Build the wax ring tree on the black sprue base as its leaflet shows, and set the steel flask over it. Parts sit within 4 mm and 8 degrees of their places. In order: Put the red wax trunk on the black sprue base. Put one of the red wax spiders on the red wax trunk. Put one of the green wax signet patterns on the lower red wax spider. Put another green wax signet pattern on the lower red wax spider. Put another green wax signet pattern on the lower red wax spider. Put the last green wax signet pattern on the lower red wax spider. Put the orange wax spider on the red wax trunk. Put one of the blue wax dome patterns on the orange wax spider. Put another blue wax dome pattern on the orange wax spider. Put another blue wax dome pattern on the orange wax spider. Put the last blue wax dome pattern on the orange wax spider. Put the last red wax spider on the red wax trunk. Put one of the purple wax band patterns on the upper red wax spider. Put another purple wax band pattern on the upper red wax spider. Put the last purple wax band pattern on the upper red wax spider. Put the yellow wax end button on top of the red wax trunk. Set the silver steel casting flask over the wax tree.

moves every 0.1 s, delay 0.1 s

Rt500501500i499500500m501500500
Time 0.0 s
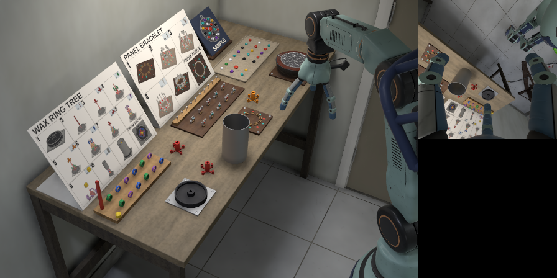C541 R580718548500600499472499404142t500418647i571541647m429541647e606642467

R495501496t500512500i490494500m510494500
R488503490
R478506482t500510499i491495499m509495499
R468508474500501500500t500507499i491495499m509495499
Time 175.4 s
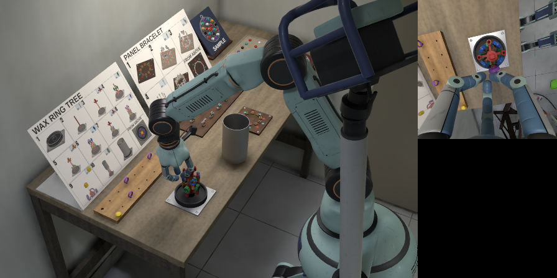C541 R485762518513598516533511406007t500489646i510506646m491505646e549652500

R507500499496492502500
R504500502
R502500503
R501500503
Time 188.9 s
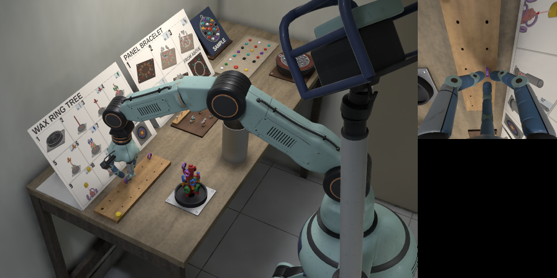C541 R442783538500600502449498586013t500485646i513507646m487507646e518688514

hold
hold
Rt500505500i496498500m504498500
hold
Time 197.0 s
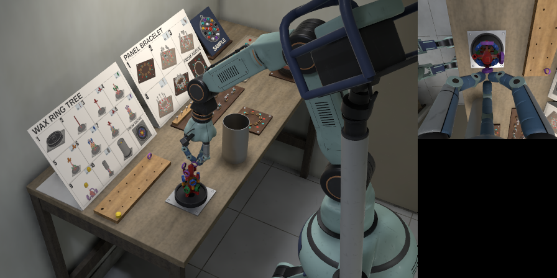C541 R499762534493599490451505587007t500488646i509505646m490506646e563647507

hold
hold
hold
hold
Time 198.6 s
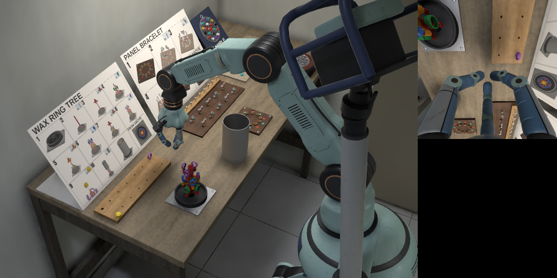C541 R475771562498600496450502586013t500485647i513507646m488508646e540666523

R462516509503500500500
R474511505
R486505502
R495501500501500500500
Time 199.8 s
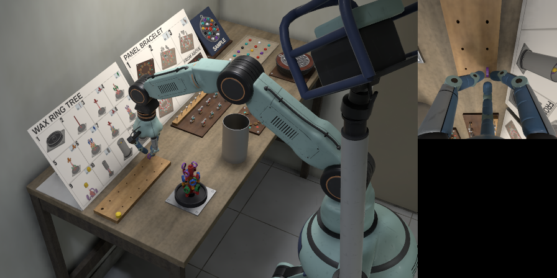C541 R458783566501600502449499586013t500485647i513507646m488508646e526684527

hold
hold
R500500500t500505500i496498500m503498500
hold
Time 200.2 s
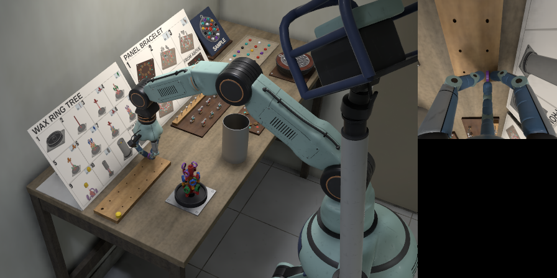C541 R458786566501600502449498586013t500485647i512507646m488508646e525685527

Rt500506500i496498500m503497500
R501500501t500506500i496497500m504497500
Rt500505500i496497500
R500500500t500501500i495497500m500501500
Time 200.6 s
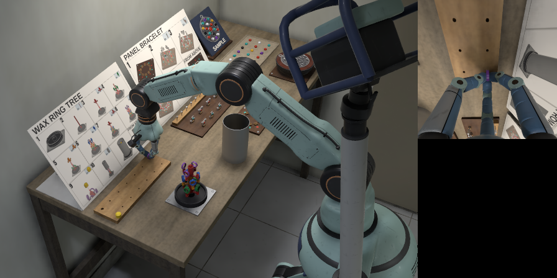C541 R458786567501600502449498586002t500492647i508505647m491505647e526685528

Rt500502499i498499499m501499499
R500500500
hold
hold
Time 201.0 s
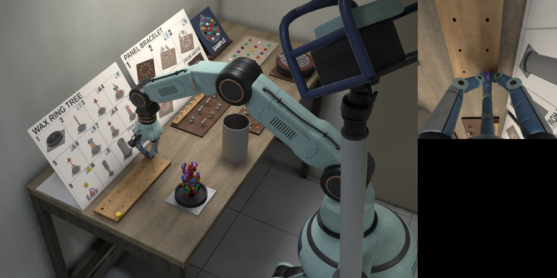C541 R458786567501600502449498586001t500493647i507504647m491505647e526685528

hold
R500500501
R501500501
hold
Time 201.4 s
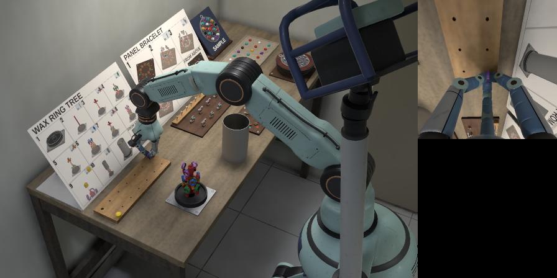C541 R458786567501600502449498586001t500493647i507504647m491505647e526685528

hold
hold
R500494500
R500487500
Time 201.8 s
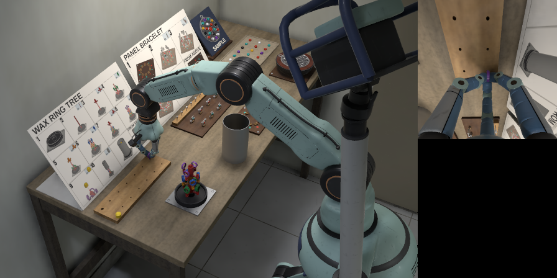C541 R458786567501600502449499586001t500493647i507504647m491505647e526685528

R501479498500502500500
R504472495500505500500
R514469485500514500500
R524469474499524499500
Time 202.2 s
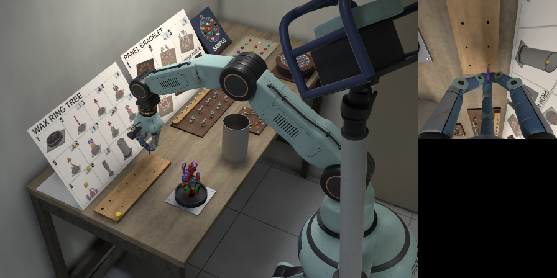C541 R460776565501600502454498589001t500493647i507504647m491505647e528681526

R530468467499531499500
R533467464499534499500
R534467463499535498500
R534467463499535498500
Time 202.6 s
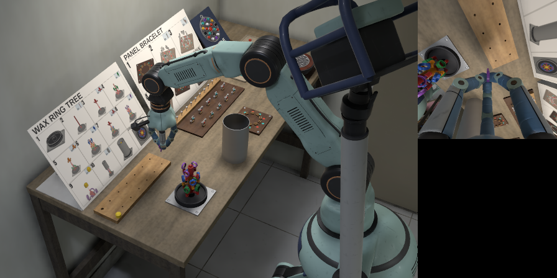C541 R473762551502600501498499600001t500493647i507504647m491505647e540664517

R534467463499535498500
R535469462499536498500
R537480460499537497500
R537495459499537497500
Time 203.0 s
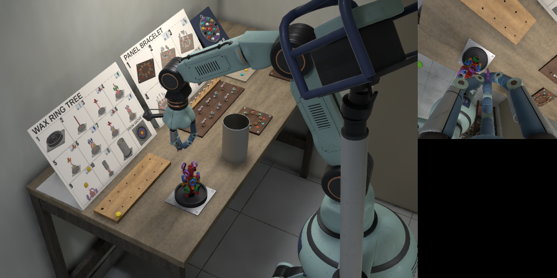C541 R488749535504600499549499587001t500493647i507504647m491505647e556650507

R532510465499532497500
R525520472499527497500
R513524484500518498500
R504523495500511499500
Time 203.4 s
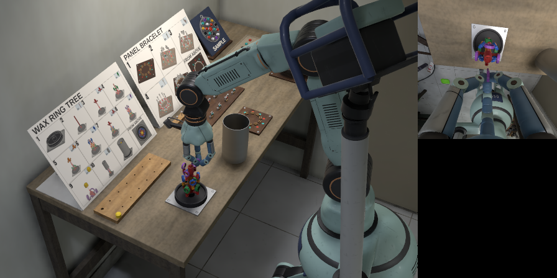C541 R501754521506600497582496557001t500493647i507504647m491505647e566645501

R501514500
hold
R500500500
hold
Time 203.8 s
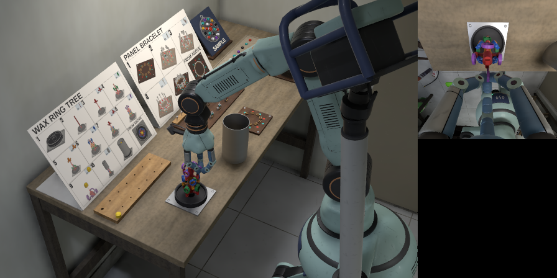C541 R501759521507600497585496552001t500493647i507504647m491505647e564645502

hold
R498500500499500497500
R497501500497500494500
R497503500497500495500
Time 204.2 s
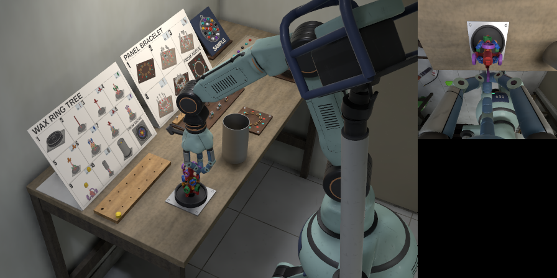C541 R501759521508600496585495552001t500493647i507504647m491505647e563646502

R498504500498500497500
R500505500
R500505500500500499500
hold
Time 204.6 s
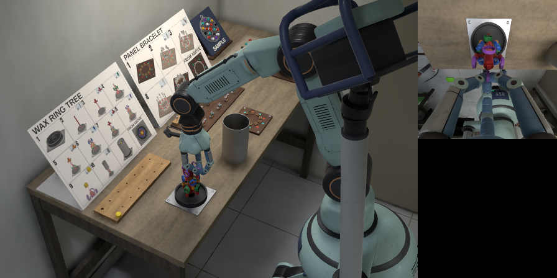C541 R500761520514599493585492552001t500493647i507504647m491505647e558648503

R499501500
hold
hold
hold
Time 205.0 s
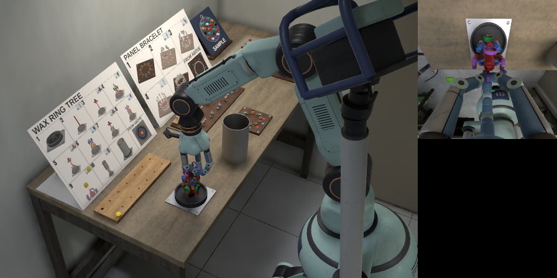C541 R500761520514599493585491552001t500493647i507504647m491505647e558648504

hold
hold
hold
hold
